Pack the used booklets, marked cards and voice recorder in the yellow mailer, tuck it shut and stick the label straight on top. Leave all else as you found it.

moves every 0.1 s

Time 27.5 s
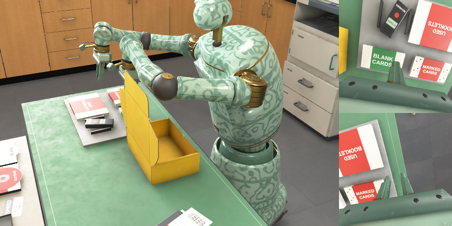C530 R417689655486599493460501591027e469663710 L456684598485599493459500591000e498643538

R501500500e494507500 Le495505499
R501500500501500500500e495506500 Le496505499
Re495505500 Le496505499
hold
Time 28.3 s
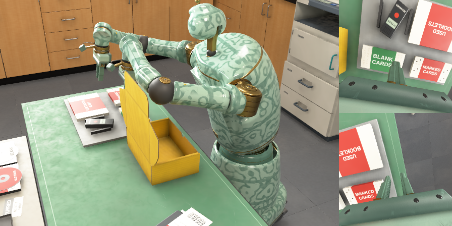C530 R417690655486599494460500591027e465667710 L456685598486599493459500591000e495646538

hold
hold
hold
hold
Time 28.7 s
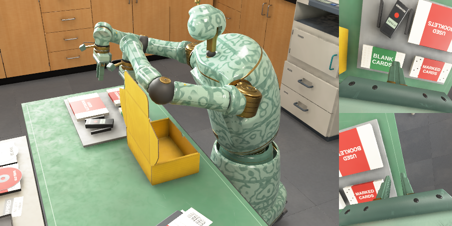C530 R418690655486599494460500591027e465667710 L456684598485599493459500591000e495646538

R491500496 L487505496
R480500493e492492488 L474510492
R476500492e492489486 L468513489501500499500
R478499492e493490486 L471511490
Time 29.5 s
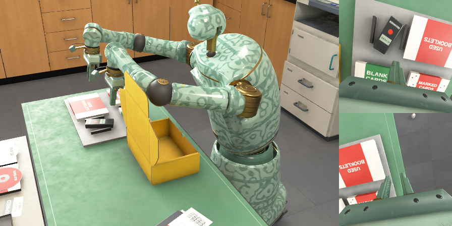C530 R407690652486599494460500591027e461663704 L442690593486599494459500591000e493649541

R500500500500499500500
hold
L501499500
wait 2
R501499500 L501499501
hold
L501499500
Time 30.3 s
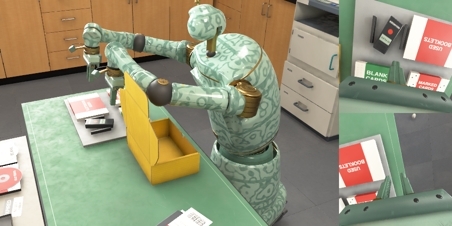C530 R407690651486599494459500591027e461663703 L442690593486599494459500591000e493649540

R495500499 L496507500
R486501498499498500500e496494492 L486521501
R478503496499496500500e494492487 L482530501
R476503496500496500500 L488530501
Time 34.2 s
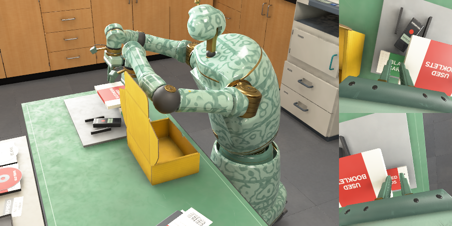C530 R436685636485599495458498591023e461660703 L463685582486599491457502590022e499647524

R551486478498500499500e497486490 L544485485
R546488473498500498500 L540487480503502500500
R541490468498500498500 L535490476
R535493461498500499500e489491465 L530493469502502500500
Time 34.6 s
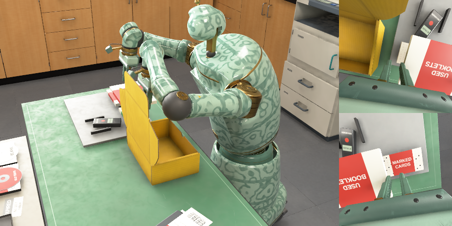C530 R453681625485599495459498591023e459654696 L479681571487599493458501591023e507646510

R531495456 L525495464
R527496452 L523497460
R524498449 L520498458
R523498448 L520498457
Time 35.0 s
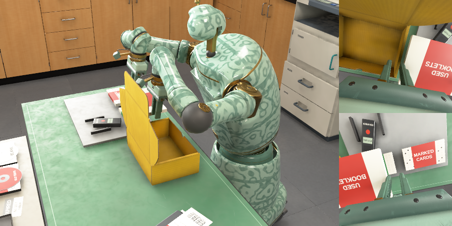C530 R462680609485599496460498591023e455651677 L488680554487599493459501591023e522647494

R524498448e500493449 L520498456
R524498448 L520498456502501501500
R523498448497500499500 L519499456
R523498448 L519499457
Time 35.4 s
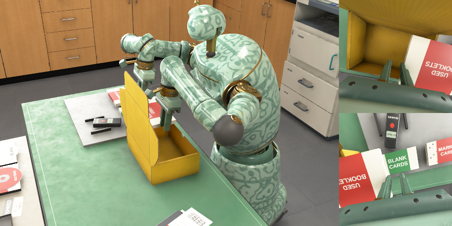C530 R471680588486599496460498592023e456647656 L496680533487599493459501591023e544650482

R524498448 L520498457
R524498448 L520498457501501501500
R523498447 L520499457
R523498447 L520499457
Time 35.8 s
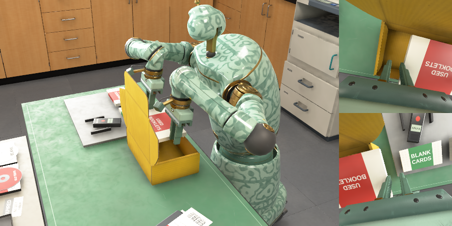C530 R480680568486599496460498592023e464645636 L505680513487599493460501591023e566654477

R523498451e526502456 L518499460
R516498468 L512499477
R508499486
L500498505
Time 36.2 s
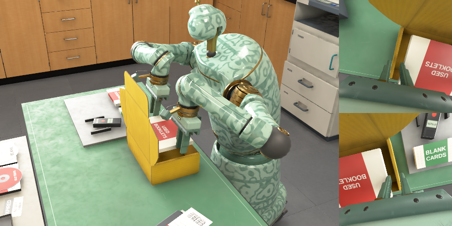C530 R485680555485599496460498592023e471645624 L510680500487599492459502591023e577657477

hold
R503498495 L501499505502501501500
hold
hold
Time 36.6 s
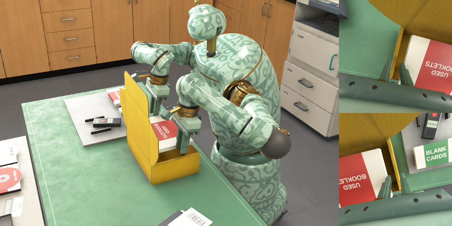C530 R485680555485599495460499592023e471645624 L510680500487599492460502591023e577657477

R497510493 L496510502
R493522491498498499500 L493523499502499501500
R495531492 L494532500
R500534495 L498535503
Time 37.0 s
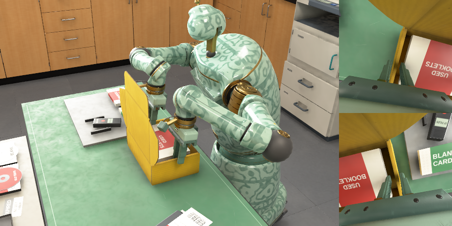C530 R482691554486599495459499591024e470651624 L508691499487599493458501591024e579659477

R503534497 L501534505
R503532497e496519501 L501532505501501500500
R503525497 L500525505
R502517497 L500517505
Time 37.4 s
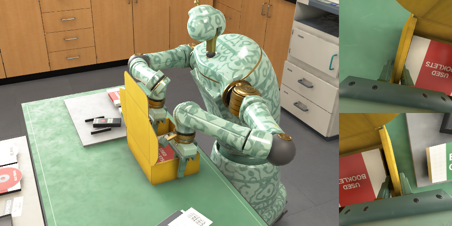C530 R482704554486599495459499591024e468659624 L508704499487599493458501591024e582663477

R502507497 L500508505
hold
hold
R501499500 L502500502
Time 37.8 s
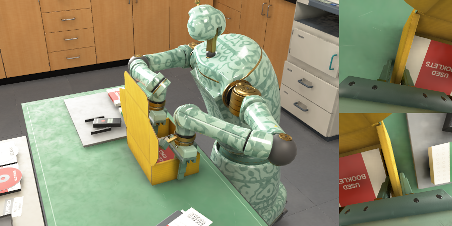C530 R482705554486599495459499591025e467660625 L508705499487599493459501591024e582663477

R499496504 L504497498
R500479504 L504480499
R502461503 L504461501
R503453503 L504453502
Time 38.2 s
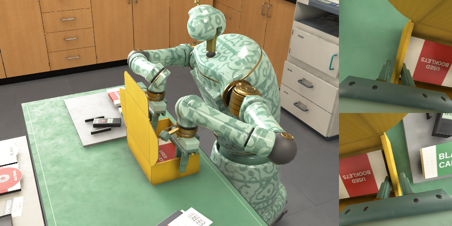C530 R482696555486599493459500591027e467655626 L509697498486599494459500591027e582662477

R503453503500499501503 L504452501500500501500
R500458508499496501500 L507454500499501504500
R496466515497493501509 L512457497497503509505
R488481528493486502500 L519464490495506517500
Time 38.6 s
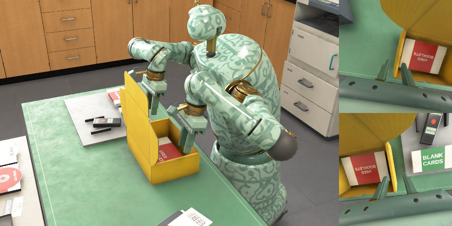C530 R482677560485598489451503587039e467643630 L513675497476597491462499593032e582659478

R482494540490480504510e471514552 L525470484493509524506
R480500545489477504500 L526473479491509527500e559528519
R480501545490476504509 L523475476491509527500e552534524
R479502545490476504500 L517481478493508522500e538530522
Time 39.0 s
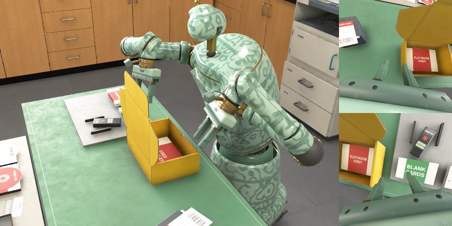C530 R473677579487594468424511564058e456651655 L524664487439578486476499597036e606670486

R479502545490476504510 L512486482495505516500e522523517
R478503545490476504500 L505492490497502508500
R478503544490477504509
R478503544489477504500
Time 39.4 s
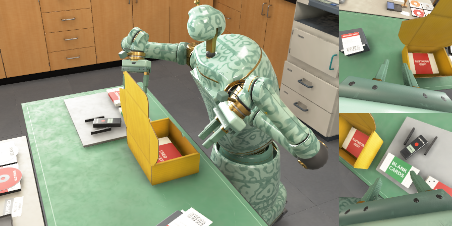C530 R463678598496587450406513531077e455663685 L526661484431571485479500598036e612676490

R477503544490476504510 L501500501500500500500
R476504543490476504500
R476504542490476504509
R476504542489476504500
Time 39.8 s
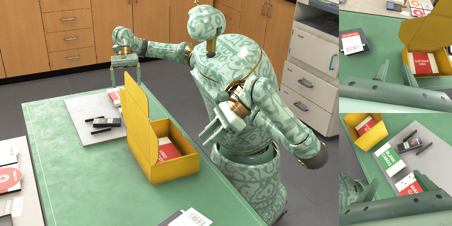C530 R453680617511578439401510494096e464672709 L526661484431571486479500598036e612676490

R476504542489476504510
R476504543489476505500
R478503540490478504500
R486502525494486503500
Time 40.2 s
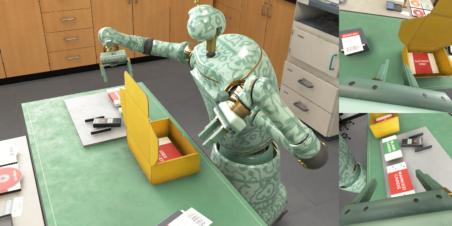C530 R443681633527570434407501464106e472674719 L526661484431571486479500598036e612676490

hold
hold
R501500499501500500500 L501499500
R501503498
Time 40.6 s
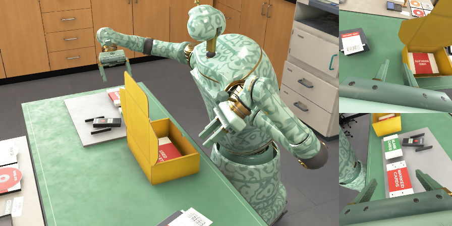C530 R442682635529569434408500460106e472673720 L526661484431571485479500598036e612676490

R503516491
R505531484500499500500
R506535484
R506530487
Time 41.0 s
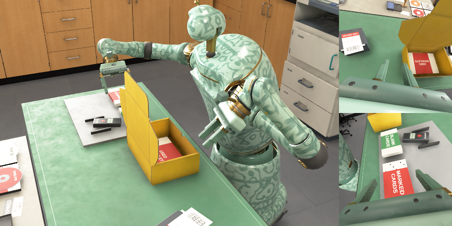C530 R444694629530569434409500459106e472678718 L526661484431571486479500598036e612676490

R504519493
R501509498500500500469
R500504501
hold
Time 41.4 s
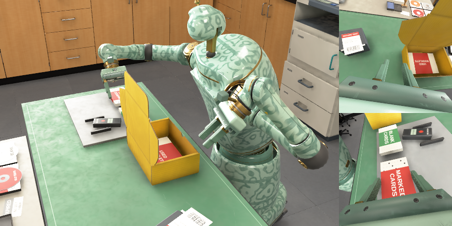C530 R444698628530569434409500459082e472681718 L526661484431571485479500598036e612676490

hold
R503490497
R506479491500500500492
R513477476
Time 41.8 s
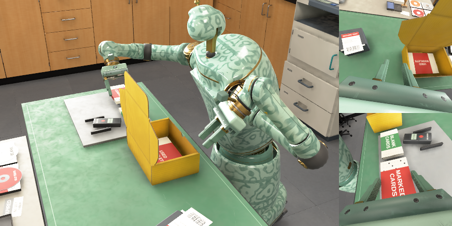C530 R446693625530569434409500459082e471680717 L526661484431571485479500598036e612676490

R520482461
R524486454
R525486453500500500500
R525486453
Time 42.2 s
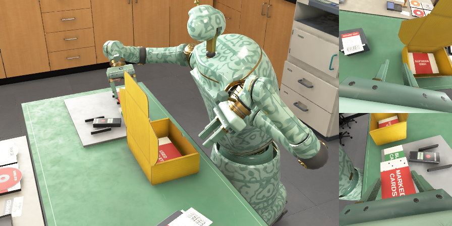C530 R455688607530570435409500459082e463680704 L526661484431571485479500598036e612676490

R525486452
R525486452
R525486452
R525487452
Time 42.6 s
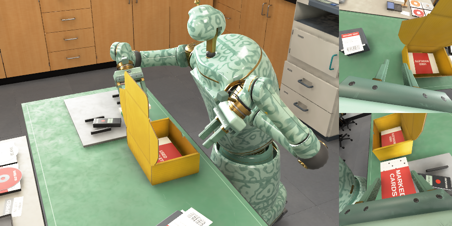C530 R467682584530570435409501458082e456678686 L526661484431571485479500598036e612676490

R525489452
R524492452
R524495451
R523497450
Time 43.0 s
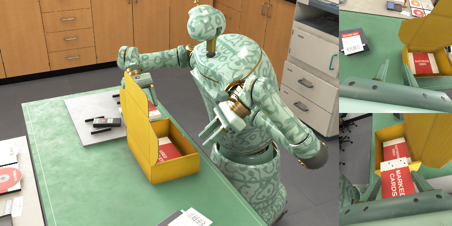C530 R478679563530570435409500458082e454675665 L526661484431571485479500598036e612676490

R523499449
R523500449499501500500
R523500450
R523500450e518496452
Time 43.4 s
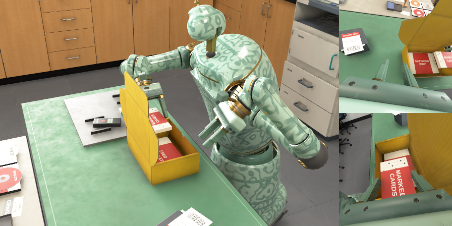C530 R488680541530570435409500459082e458672644 L526661484431571485479500598036e612676490

R522500449
R523500449
R521500453
R513499471
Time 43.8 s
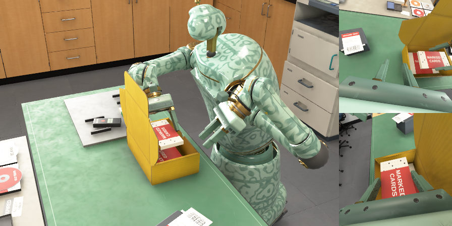C530 R497680520530570435409500459082e468669624 L526661484431571485479500598036e612676490

R504499490
hold
hold
hold
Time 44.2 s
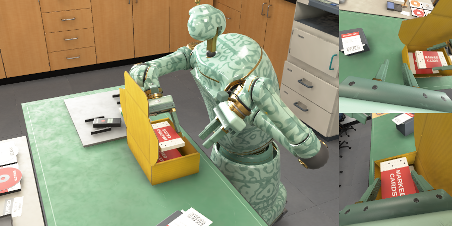C530 R497680519529569434409500459082e470668622 L526661484431571486479500598036e612676490

hold
R496511500
R493524500
R495531500
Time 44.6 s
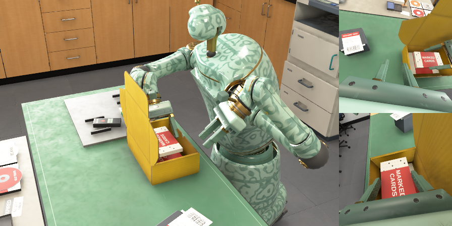C530 R495687519529569434409500459082e469671623 L526661484431571486479500598036e612676490

R498532500
R500528500
R501522501
R501514501
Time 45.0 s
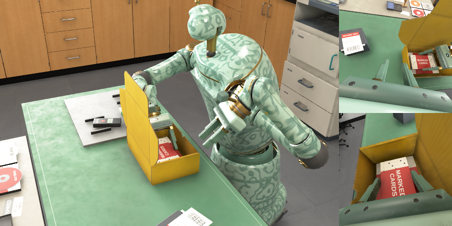C530 R495698519529569434409500459082e469679624 L526661484431571486479500598036e612676490

R500506501500500500515
hold
R501500500
hold
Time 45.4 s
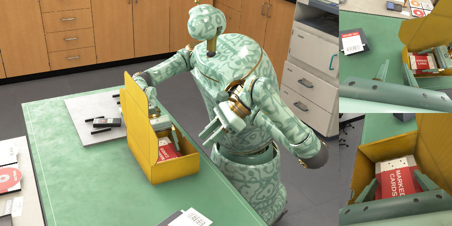C530 R495700519529569434409500459097e470680624 L526661484431571486479500598036e612676490

hold
hold
R498480510
R495462519e489483510
R493456523500501500500e488480513
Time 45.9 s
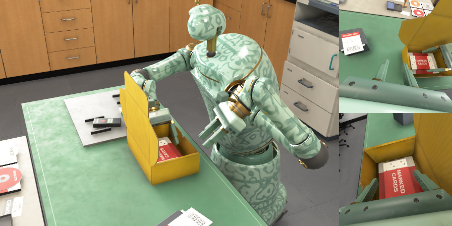C530 R495694521529569434409500459097e467676627 L526661484431571486479500598036e612676490

R492461525501504500495e487481516
R487472530501512500500
R481484536501520499495
R476492542501527499500
